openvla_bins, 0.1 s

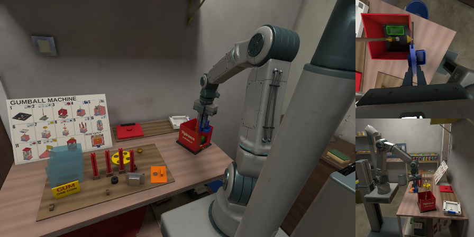R 125 31 884, -9 89 45, 77 35 -54, 10. Base. Camera 615, 9 -89 -45

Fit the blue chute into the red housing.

132 127 138 128 132 131 1 128 128 128
